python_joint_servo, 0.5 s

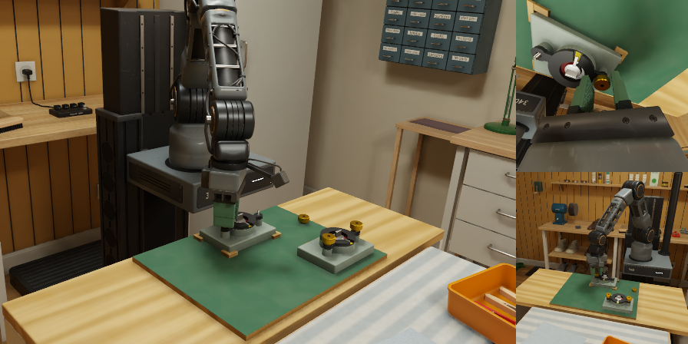R joints 32 24 111 -1 45 113, 416 -226 74, -1 -1 -100, 57 -82 0, 30. Torso joints 478. Base. Camera 1051 -854 482, -63 70 -33, 73 68 6
arm.servo_j([0.562, 0.414, 1.942, -0.012, 0.788, 1.976])
arm.gripper.move(0.030)
torso.move(0.478)
base.move(0.000, 0.000, 0.000)

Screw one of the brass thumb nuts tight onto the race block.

arm.servo_j([0.561, 0.415, 1.941, -0.013, 0.792, 0.896])
